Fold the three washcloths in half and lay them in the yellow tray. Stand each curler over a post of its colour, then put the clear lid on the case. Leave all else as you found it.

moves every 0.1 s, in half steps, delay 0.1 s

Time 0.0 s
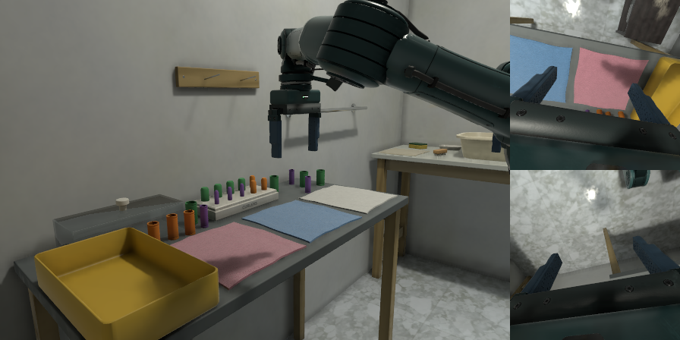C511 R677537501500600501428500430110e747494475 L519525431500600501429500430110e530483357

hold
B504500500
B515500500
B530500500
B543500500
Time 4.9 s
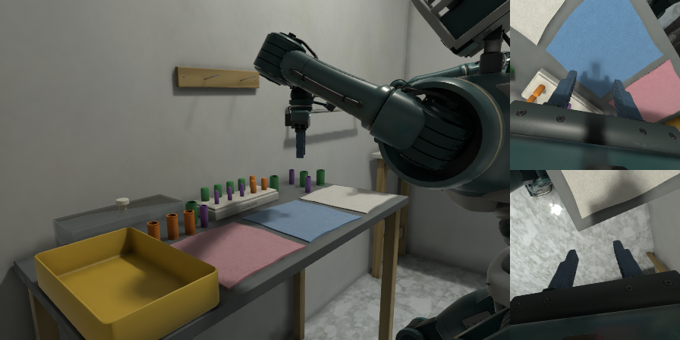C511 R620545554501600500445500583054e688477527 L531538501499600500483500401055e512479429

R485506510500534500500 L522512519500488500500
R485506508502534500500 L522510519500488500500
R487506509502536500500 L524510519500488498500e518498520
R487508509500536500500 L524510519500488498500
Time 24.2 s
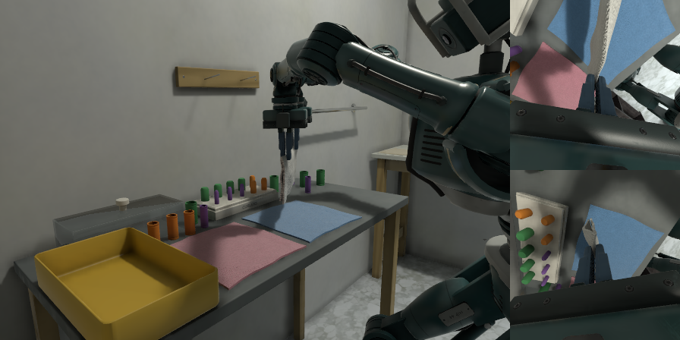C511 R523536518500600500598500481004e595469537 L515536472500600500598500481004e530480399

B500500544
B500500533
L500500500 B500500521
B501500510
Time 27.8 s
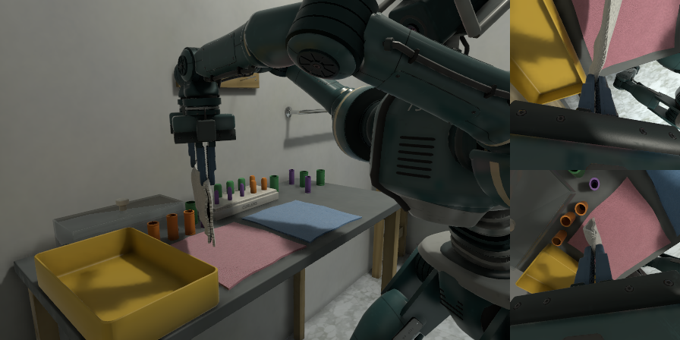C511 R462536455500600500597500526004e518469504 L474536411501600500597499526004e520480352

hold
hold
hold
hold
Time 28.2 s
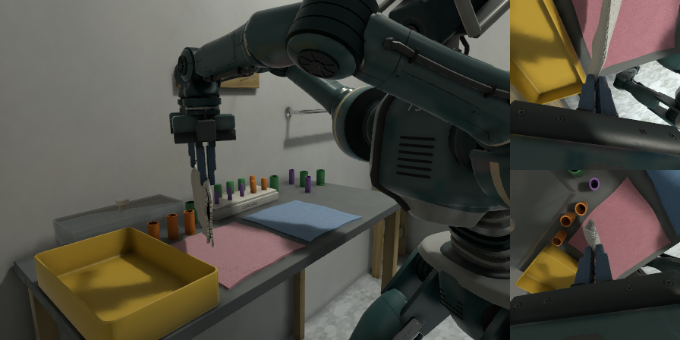C511 R462536455500600500597500526004e518469504 L474536411501600500597499526004e520480352

hold
hold
hold
hold
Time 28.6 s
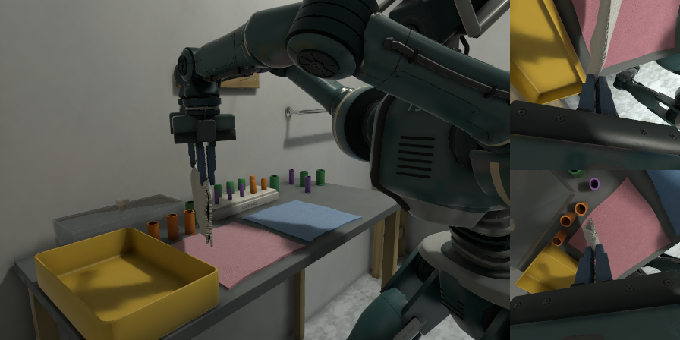C511 R462536455500600500597500526004e518469504 L474536411501600500597499526004e520480352

B501499508
B505498525
B509497542
B511497551
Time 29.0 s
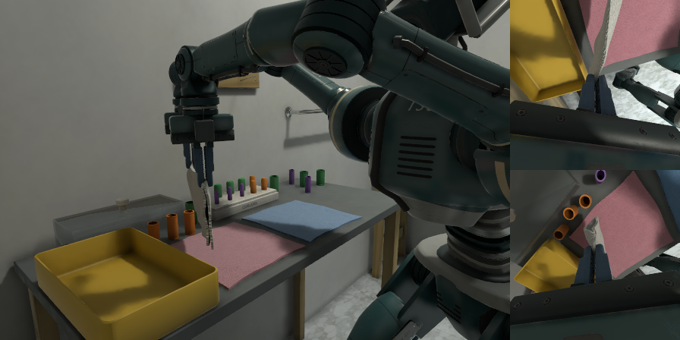C511 R457536447500600500595500533004e509469499 L472536403501600500594499533004e522480347

B510497549
B507497537
B503498518
hold
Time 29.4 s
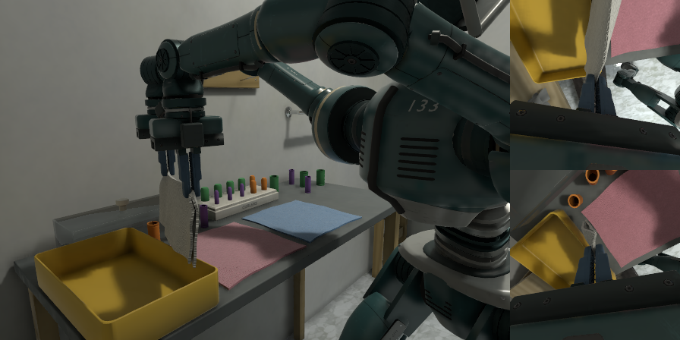C511 R450536432500600500590500543004e496469490 L470536390501600500590499543004e526480340

hold
hold
hold
hold
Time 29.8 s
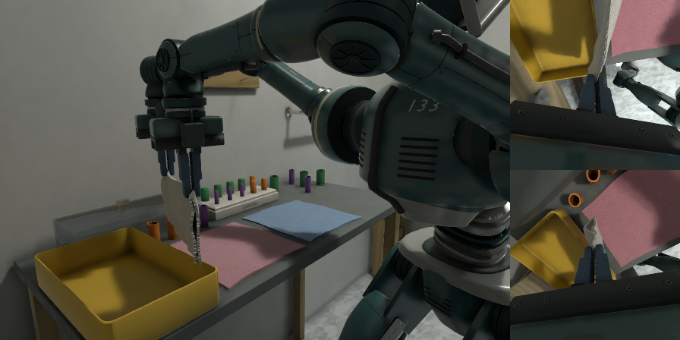C511 R450536432500600500590500543004e497469490 L470536391501600500590499543004e526480341

R495498495500496504500 L498498498498496504500
R487498490497492506500 L496496496497494508500
R478496485495488511500 L493496493494490513500
R468494480490486517500 L489494491490484517500
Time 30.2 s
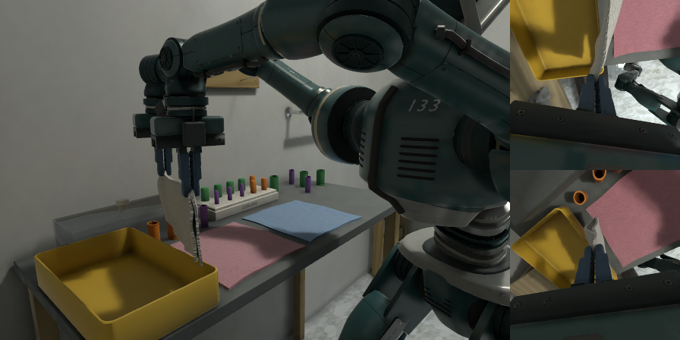C511 R448536431497600498589504546004e496469490 L469536390497600498589504546004e527479340

R461494473488482521500 L487494488488480521500
R455496471485478522500 L485494488485480522500
R453496468485480522500 L482496486483480522500
R455498469483482522500 L480498486483482522500
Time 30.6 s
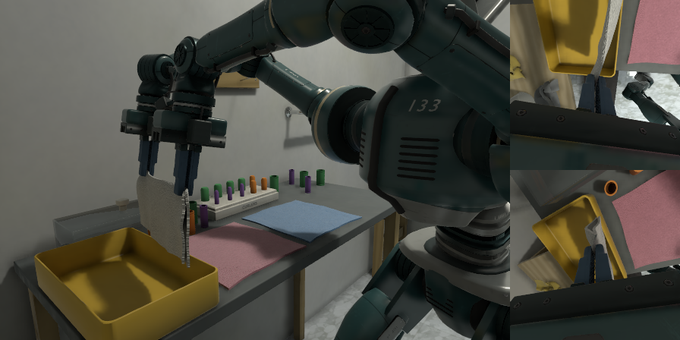C511 R440535425483598487579521557004e496470490 L466534387482598487579522557004e529474342

R455500469483482522500 L478500485484482520500
R455502469484482520500e485524504 L476500485484482518500
R455504469484482518500e484526502 L476504485484484516500
R457506469484484516500e484524498 L474504483484486516500
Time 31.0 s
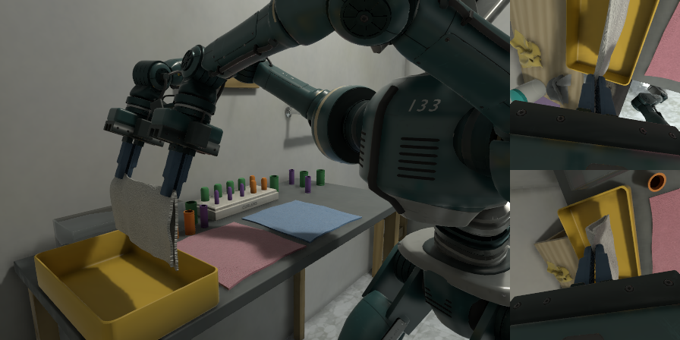C511 R430535417471592472566540563004e493474491 L461534384471592472567540563004e530471347

R461504469486490514500e485520494 L474506481486490514500
R465506470486496513500 L473506477486494513500
R467508470489498511500 L471508470489496511500e488518497
R469510468489498511500 L471510468489498511500e487522488
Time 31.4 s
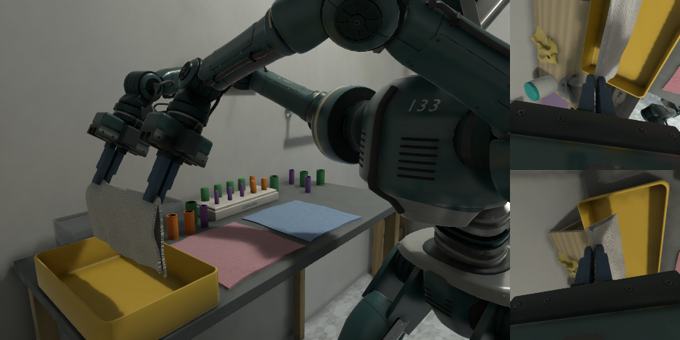C511 R421536410464584460557554562004e489479488 L454536379463584460557554562004e529473351

R471512468491500511500 L472512466491500509500e487522486
R471512470493500509500 L471512468491500507500e487524486
R473514471495500505500 L473516471493500505500
R475518473496500504500 L477520473
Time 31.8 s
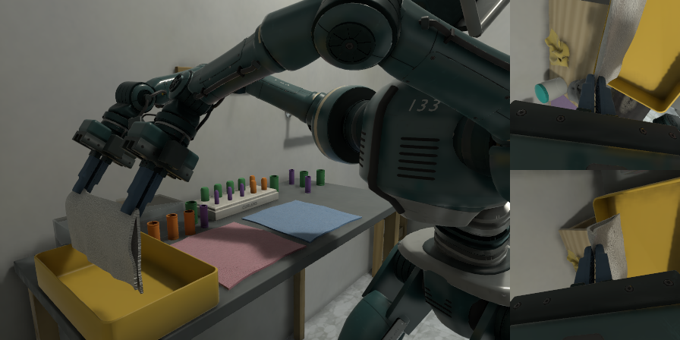C511 R414539403459580455554560559004e485481483 L448539372459579455554561559004e526478349

R477522475 L479522475
R480526480 L480526478500500502500e487528486
R482528482 L484528482e486534482
R486526486 L487526486
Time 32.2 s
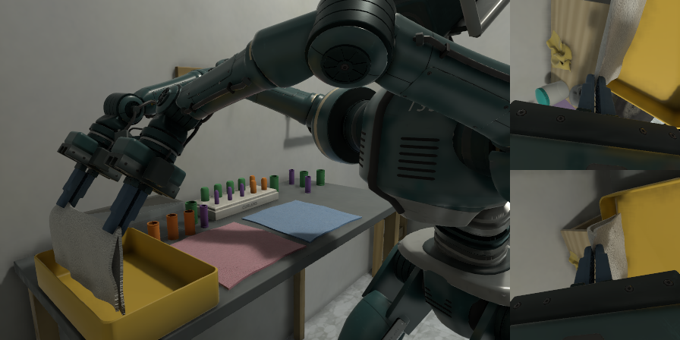C511 R410545398459579454553561558004e482485477 L444545367458579455553561558004e523484346

R491520491 L491520489
R495514495 L495514493
R496506498 L496508496
hold
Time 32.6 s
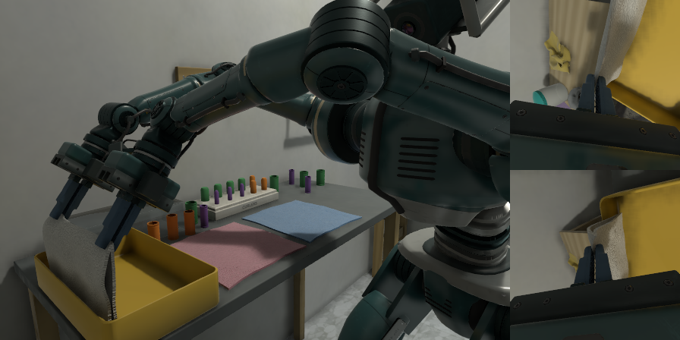C511 R408548396459579454553561558004e481487475 L442548365458579455553561558004e523487345

R500500500
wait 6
R500504502500500502500 L502502500498500500500
R500508502500502502500 L502508502
R502514504 L504514504
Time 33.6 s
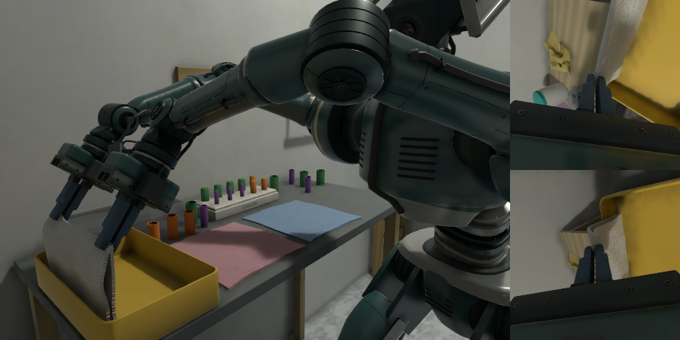C511 R408548396459579454553562558004e481487475 L442548365458579455553562558004e522487345

R504516504 L505516505
R507520509502500500500 L509520507
R511522513 L513522512500500498500
R512522516502500498500 L514522514502500498500
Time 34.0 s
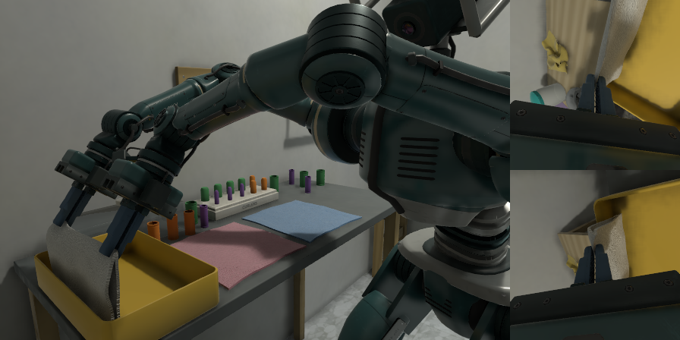C511 R409552397458579455554561558004e481487475 L443552366458579454553562558004e522488346

R514520518502500498500 L514520516504500496500
R516518518504500496500 L516518516505500495500
R516518518507500495500e503504512 L516518518505500495500
R514518518507500495500 L516518518505498495500
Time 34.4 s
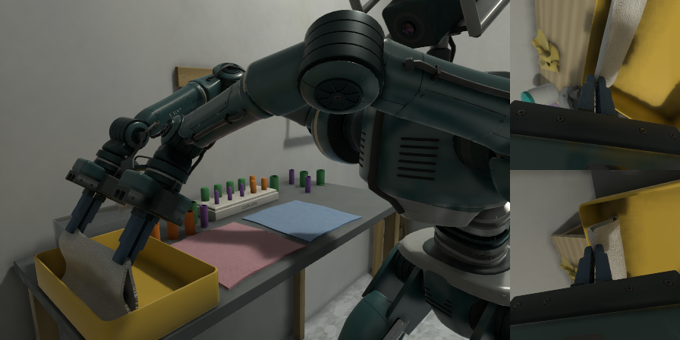C511 R413557401460581457555558560004e481487479 L447557370461581457555558560004e521490346

R514518518507500495500 L516518518507498495500
R516518518507500495500 L516518516507500495500
R516520516505500495500 L516520514505500495500
R514520516505500495500 L516520516505500495500
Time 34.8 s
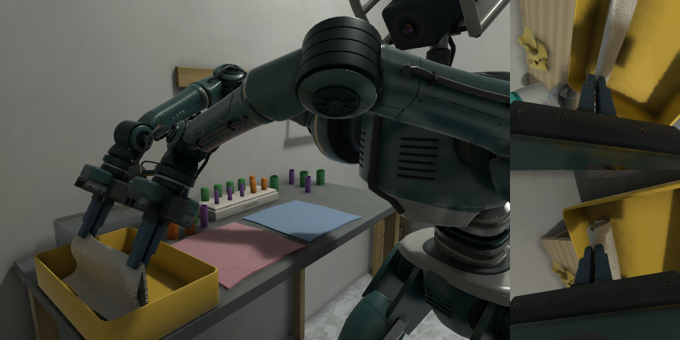C511 R417561405464585461557553562004e482487480 L450561374464585461557553562004e521491346

R514520518507500495500 L516520516507500495500
R514520516507500495500 L516520516507500495500
R512522516507500493500 L514520516507500493500
R512524516509500493500 L514522516507500493500
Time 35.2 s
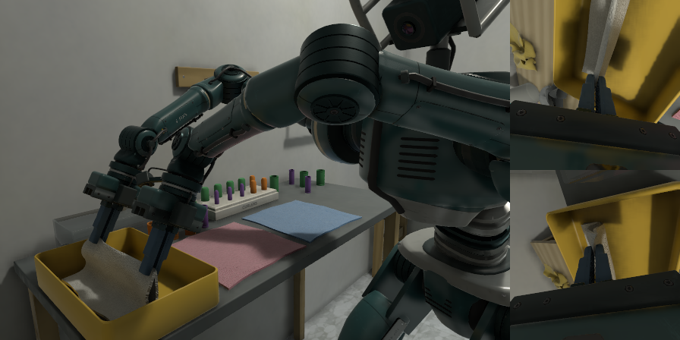C511 R420566409467588465559548565004e482488481 L454566378468588465559548565004e520493346

R513522514509500493500 L513522514509500493500
R513522514509500493500 L513524512509500491500
R511524513509500493500 L513524512509500491500
R511524513509500493500 L513524512507498493500
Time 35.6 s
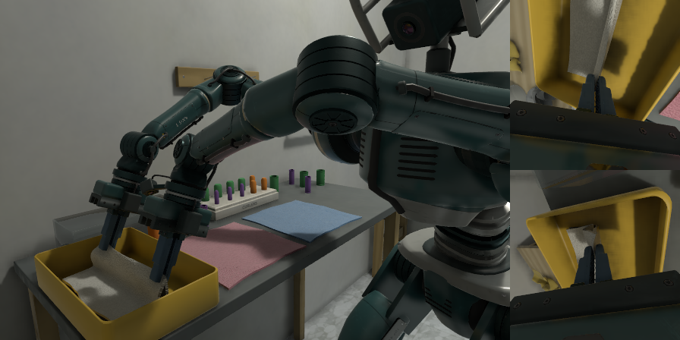C511 R422571412472591470562541567004e481488480 L456571381473592470562540567004e520497345

R511524513509500493500 L511524509507498493500
R509522511507500493500 L509520509507500493500
R507518509507500495500 L507516507507500495500
R505512507504500496500 L507514505504500496500
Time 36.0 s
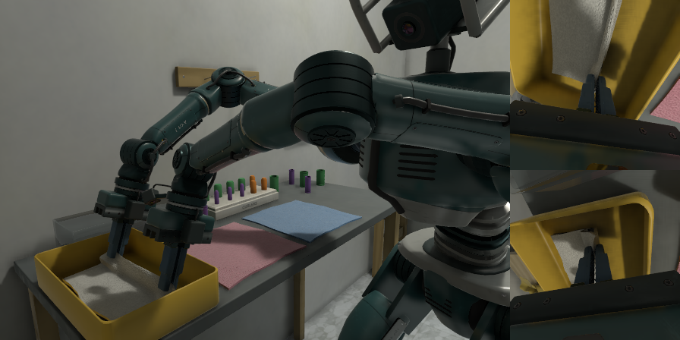C511 R424575414477594475563534569004e481490479 L458575383477594474564534569004e519499345

R504508504504500498500 L505510505502500496500
R500504502
hold
hold
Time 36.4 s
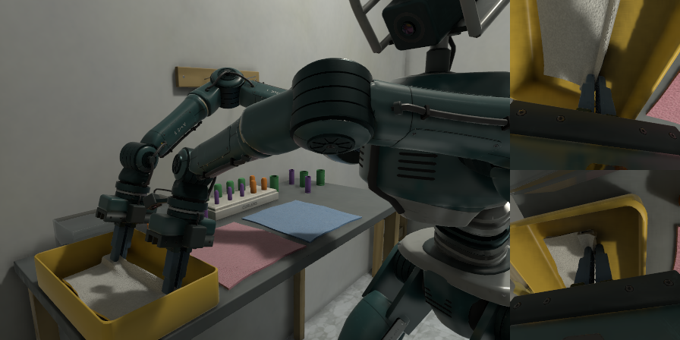C511 R425577415478595477564532570004e480490478 L459577384479595476564531570004e519501345

R504500504500500498500 L504500502502500500500
R507500507 L507502505
R507500509 L507502507
R507500509 L507500507
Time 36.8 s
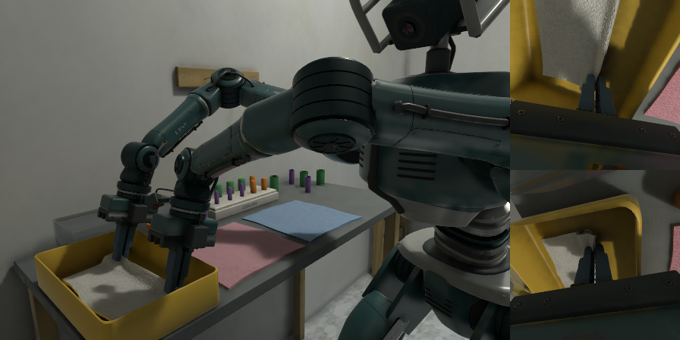C511 R426577416479595477564531570004e481490479 L460577385479595477564531570004e519500344

R503500506500502498500
R502500502
hold
hold
R500500500502500500518 L500500500500500498518
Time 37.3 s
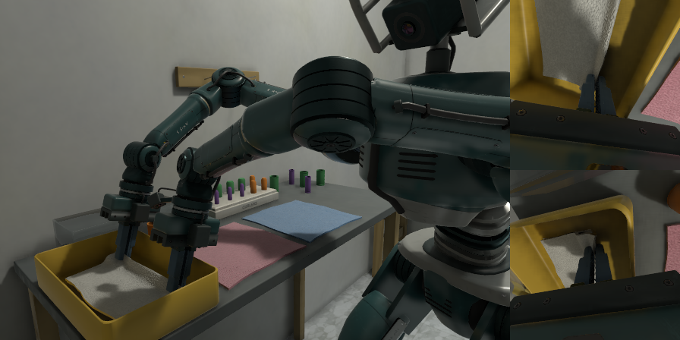C511 R427577417480595477565531570004e481489480 L461577385479595477564531570004e519500344

hold
R498500500500500500500
R500500500
Re499506506
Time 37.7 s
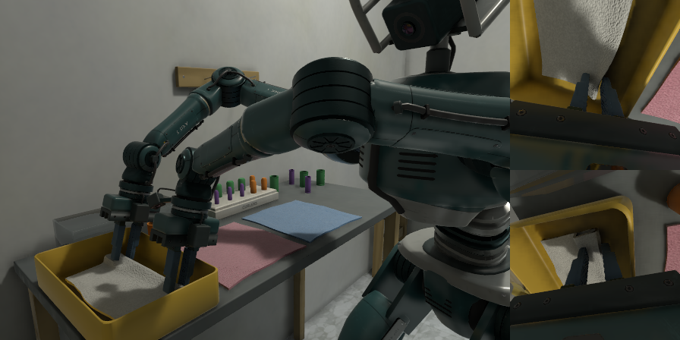C511 R427577417479595478565530570022e481489480 L461577385480595477564531570022e519500345

hold
hold
hold
R500492498 L500494500502502500500
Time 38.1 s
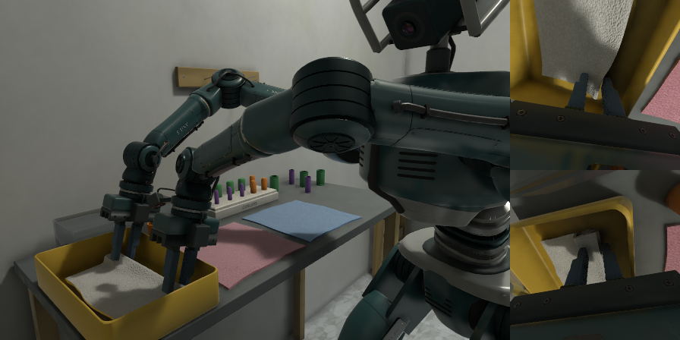C511 R427577417479595477565530570022e481490480 L461577385480595477564531570022e519500345

R500484498502500500500 L500486502
R500474498502498498500 L500476500502500498500
R500468500502498496500 L500468500
R500460502504500496500 L500460500504500496500
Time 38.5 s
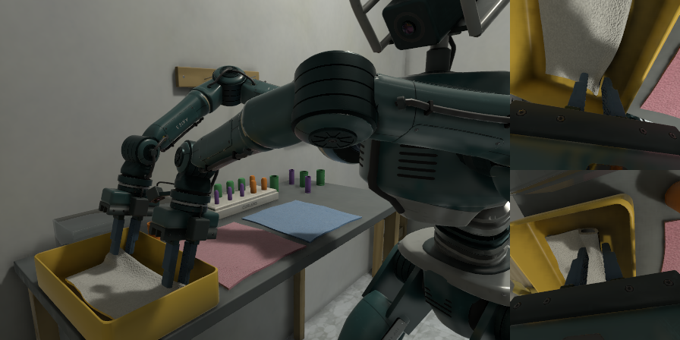C511 R427572417481596479565529571022e482488480 L461572385480596479565529570022e519498343

R502454500504500496500 L504456502507500495500
R504450502507500495500 L504450504507498495500
R505450507509500493500 L505450507507500493500
R509456511509500491500 L509454511507500493500
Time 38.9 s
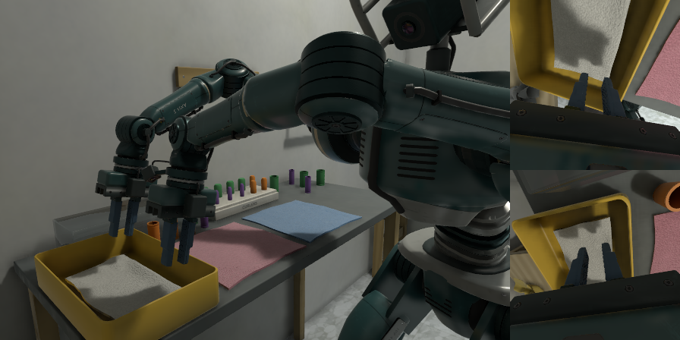C511 R428563417484597483565524572022e483484480 L462563386484597483566523572022e520495342

R511464511507500491533 L513462512509500493533
R515474512507500493500e504494502 L517476512507498493500
R519484510507498495500 L518486514507498493500
R521492509507496495500 L526490515507496493500
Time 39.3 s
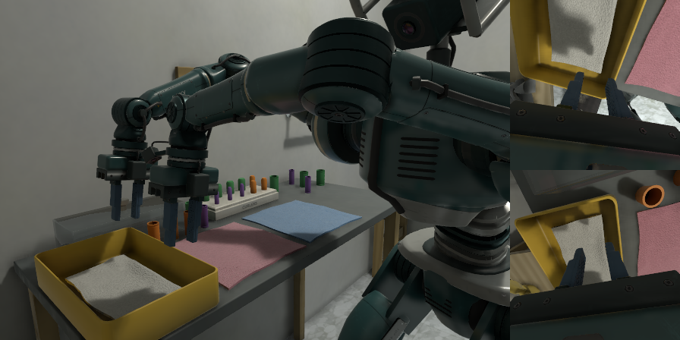C511 R431556420490599488566516573036e484481480 L465556389489599489566516573039e521492340

R525492507507494493500 L533490514507494495500
R532492504507492493500 L541492513507492495500
R534494502507490495500 L547494516507490495500
R538496500507488495500 L550496516507486495500
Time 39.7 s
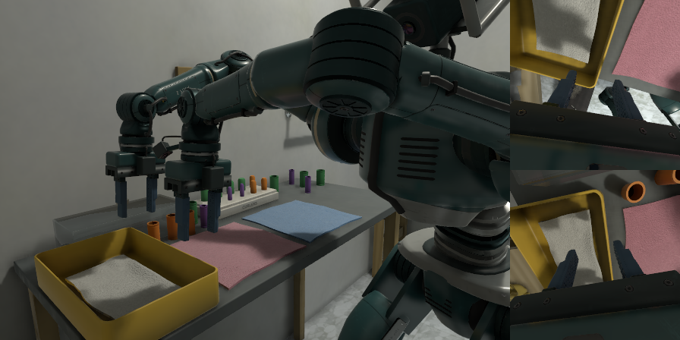C511 R438554421495600494562508578055e486478481 L474554392494600494562508578055e523490337

R542496499507486495500 L556496517505486495500
R547496495506484497500 L561496515505484495500e512478485
R551496494504482496500 L564496518505484495500
R549498494504484496500 L563498515504484496500
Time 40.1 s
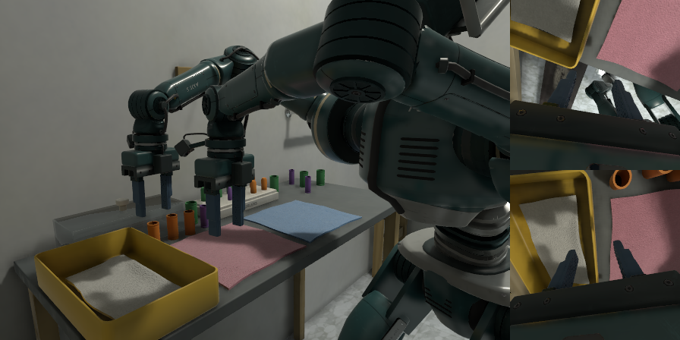C511 R448553420498600498552503585055e488475482 L487553396498600498553503585055e525486333

R543498495504486496500 L557498515504486496500
R535500496502490496500 L543498511504488496500
R523500497500492498500e501502506 L529500507502492498500
R510500497e499504506 L514500504
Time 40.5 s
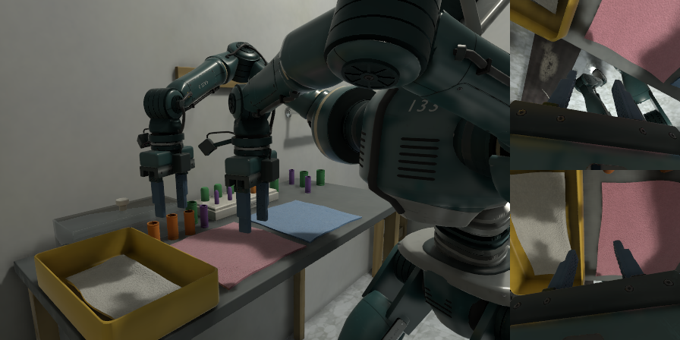C511 R456553419500600500545500589055e489474482 L497553399500600500545500589055e527483331

L504500502
hold
R500500500
B500500499
B500500490
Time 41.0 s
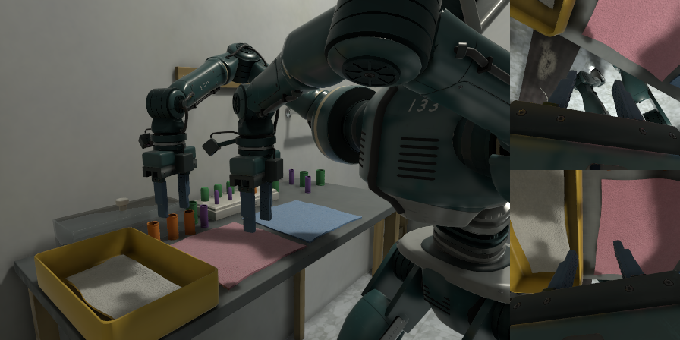C511 R456553419500600500544500590055e489474483 L498553399500600500545500589055e527483331

B500500473
B500500456
B500500445
B500500440
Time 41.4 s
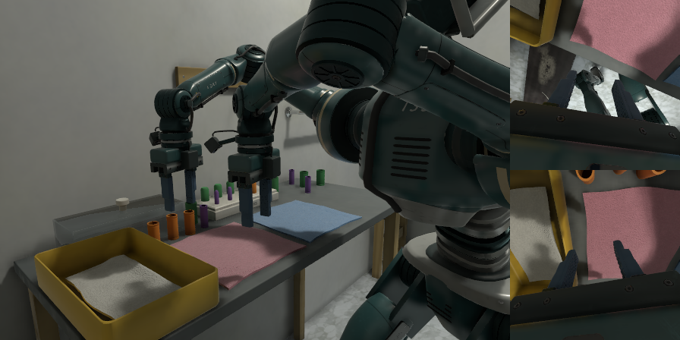C511 R458553435500600500555500584055e499474494 L497553410500600500555500583055e518483339

B500500442
B500500451
B500500466
B500500484
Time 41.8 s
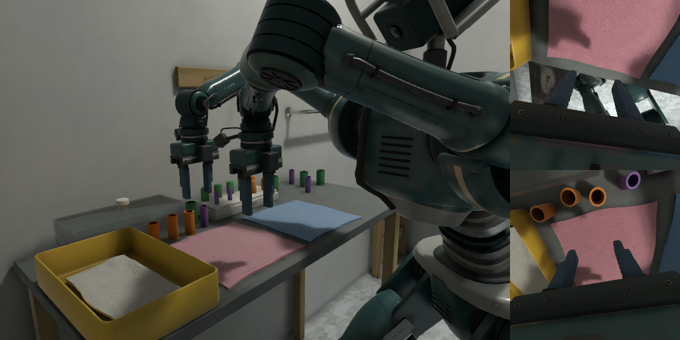C511 R464553454500600500567500574055e512474506 L498553423500600500567500574055e508483350

hold
hold
hold
hold
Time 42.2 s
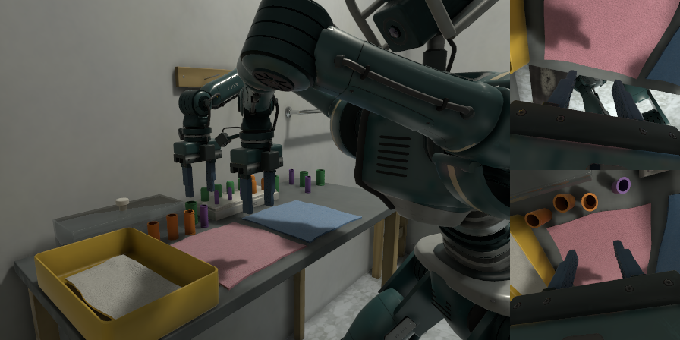C511 R464553454500600500567500574055e513474506 L498553423500600500568500574055e507483350

R500510500 L500510500
R502524500 L500524500
R504538502 L502538502
R504548504 L502546502
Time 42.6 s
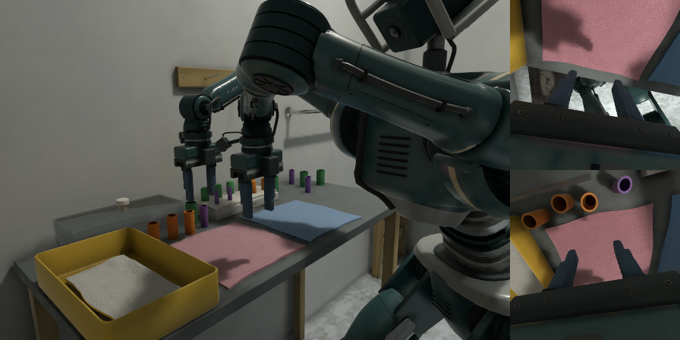C511 R464558454500600500567500574055e512476506 L498558423500600500568500574055e507485351

R504550504 L502548502
R504546502 L502546502
R504542502500502500500 L502542500
R502540502 L502540500500502500500
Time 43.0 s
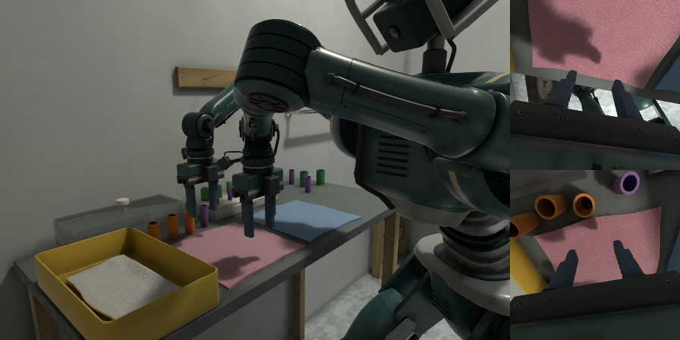C511 R465568455500600500568500574055e509479505 L498568424500600500568500574055e505490352

R502538502e490518501 L502536502
R502534502e490518501 L500532502
R502528502 L500530500
R502526500 L502526500
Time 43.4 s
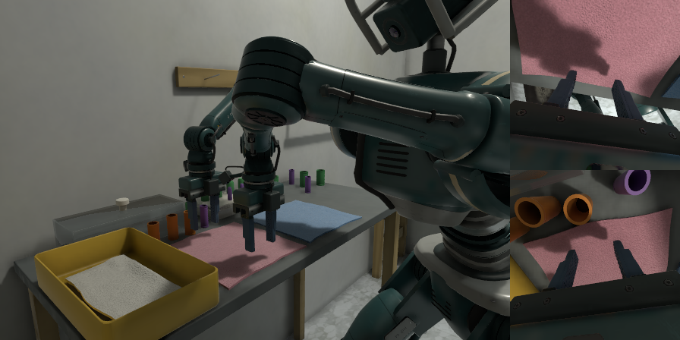C511 R465576455500600500568500573055e507482505 L498576424500600500568500573055e504494354

R502524500 L502522500
R500520500 L500520500
R500512500 L500514500
R500506500500502500500 L500508500
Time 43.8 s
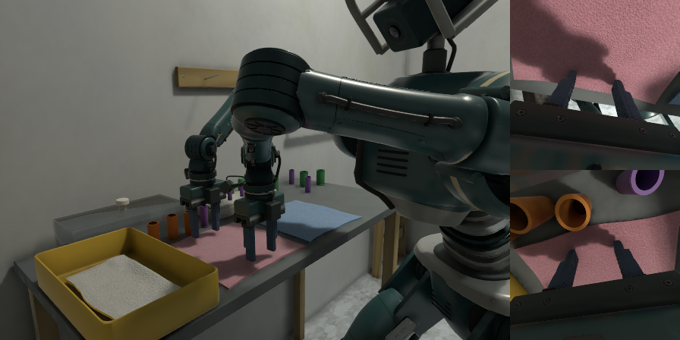C511 R465580455500600500568500573055e506484504 L499580424500600500568500573055e503496355

R500504500
hold
hold
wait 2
R500504500 L500504500
